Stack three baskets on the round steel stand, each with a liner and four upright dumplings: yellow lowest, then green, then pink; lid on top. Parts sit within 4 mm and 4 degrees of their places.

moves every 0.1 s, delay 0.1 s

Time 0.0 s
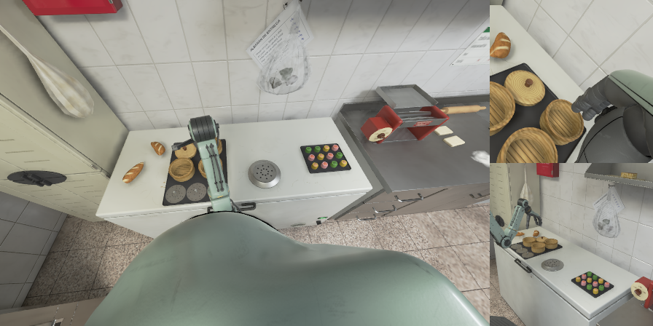C556 R456644363500600500464500593115t519487648i527625649m505626650r484626645e485655286 E479556

hold
R493502497500498500500
R483506493500495500500
R469512487500487500500
R457517482500477500500
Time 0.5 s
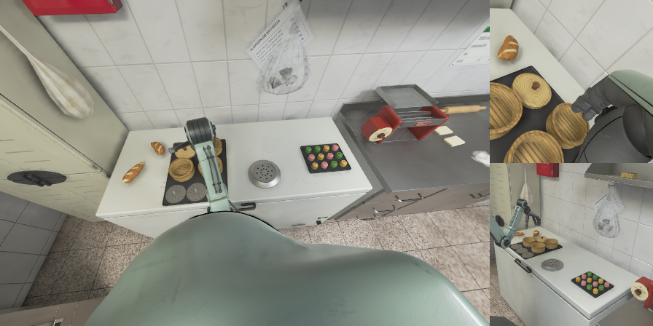C556 R450646361500600500458500591115t519487648i527625649m505626650r484626645e484655285 E479556

R450519479500470500500
R447520478500466501500
R446520477500465501500
R446520477500466501500
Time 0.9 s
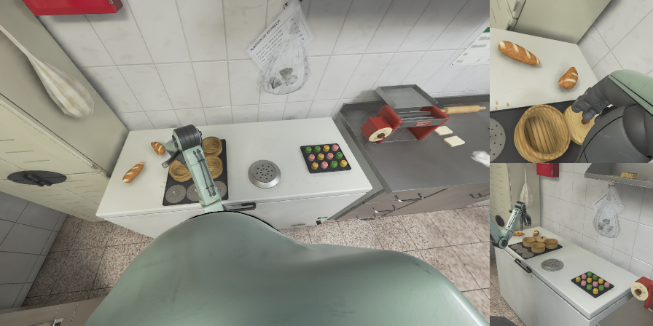C556 R428654352501600500422500562115t519487648i527625649m505626650r484626645e480657281 E479556

R447520478500468501500
R448519478499470501500
R456515482499478501500
R469511487500490501500
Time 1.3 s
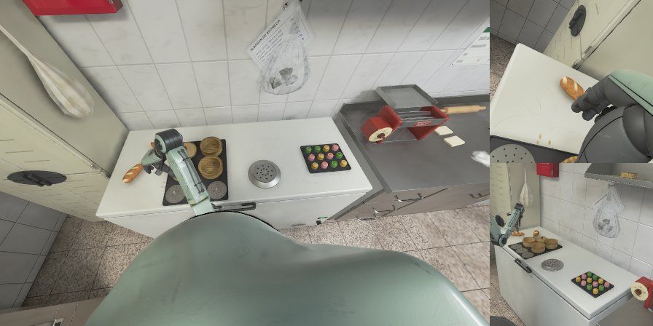C556 R405663342501600500402501521115t519487648i527625649m505626650r484626645e474655281 E479556

R482507492
hold
R499500500500500501500
hold
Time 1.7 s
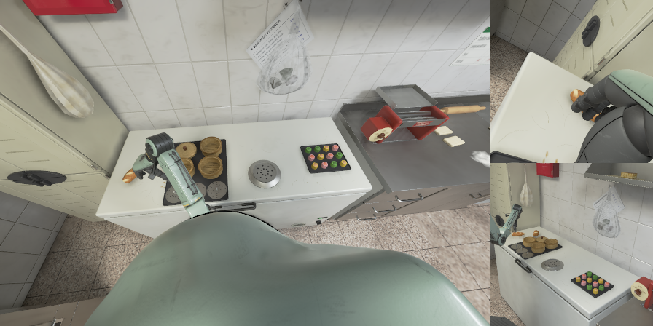C556 R399665339501600500401501516115t519487648i527625649m505626650r484626645e470654280 E479556

hold
hold
hold
B499500496
